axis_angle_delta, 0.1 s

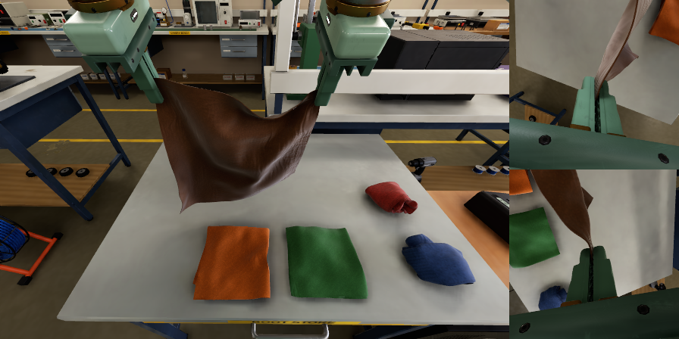R 510 -110 1140, 30 -1 -95, 95 0 30, 2. L 511 161 1144, 31 0 -95, -95 0 -31, 2. Base. Head 0 43. Camera 197 0 1268, 73 0 -68, 0 -100 0

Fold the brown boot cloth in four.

right position: 0.0 0.0 0.0; rotation: 0.00 -0.68 0.73 0.7; gripper: 0.0
left position: 0.1 0.4 0.0; gripper: 0.5
base: 0.0 0.0 0.0
